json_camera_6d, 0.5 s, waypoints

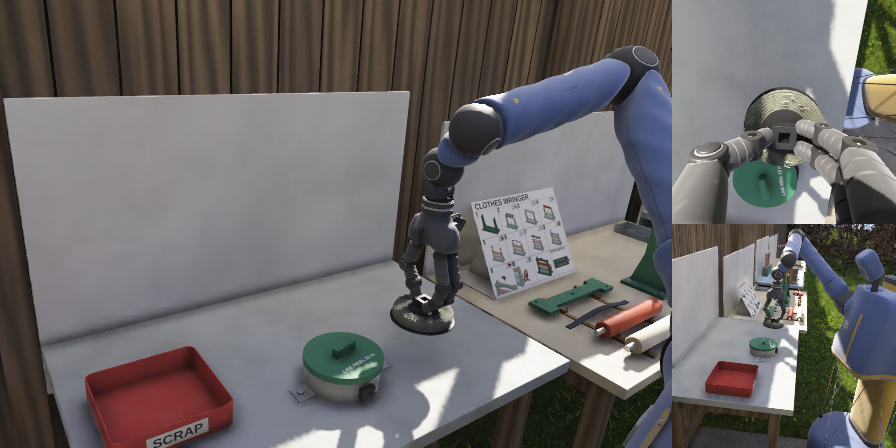R 178 144 1067, -7 94 35, 57 32 -76, 26, tips 0 -24 176, 15 24 178, -15 24 178. Base. Camera 652, 6 -94 -35
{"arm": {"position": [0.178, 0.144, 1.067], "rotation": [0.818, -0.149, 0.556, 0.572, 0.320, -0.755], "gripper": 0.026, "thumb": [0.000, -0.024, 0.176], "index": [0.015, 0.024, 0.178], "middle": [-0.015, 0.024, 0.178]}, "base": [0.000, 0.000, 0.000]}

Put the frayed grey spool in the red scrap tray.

{"arm": {"position": [-0.012, 0.159, 0.994], "rotation": [0.819, -0.147, 0.555, 0.570, 0.320, -0.757], "gripper": 0.011, "thumb": [0.000, 0.000, 0.165], "index": [0.015, 0.003, 0.171], "middle": [-0.015, 0.004, 0.171]}, "base": [0.000, 0.000, -0.001]}
